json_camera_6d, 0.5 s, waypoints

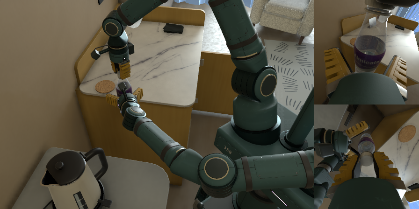R -136 -123 976, 0 72 70, -60 -56 57, 27. L -134 -44 1045, -28 -48 83, 96 -20 21, 87. Camera 849, 0 -72 -70
{"right": {"position": [-0.136, -0.123, 0.976], "rotation": [-0.797, 0.421, -0.433, -0.604, -0.557, 0.570], "gripper": 0.027}, "left": {"position": [-0.134, -0.044, 1.045], "rotation": [-0.066, -0.857, -0.511, 0.958, -0.198, 0.208], "gripper": 0.087}}

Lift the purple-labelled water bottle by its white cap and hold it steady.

{"right": {"position": [-0.135, -0.123, 0.976], "rotation": [-0.796, 0.422, -0.434, -0.605, -0.556, 0.570], "gripper": 0.007}, "left": {"position": [-0.137, -0.052, 1.053], "rotation": [-0.067, -0.855, -0.515, 0.957, -0.200, 0.209], "gripper": 0.066}}
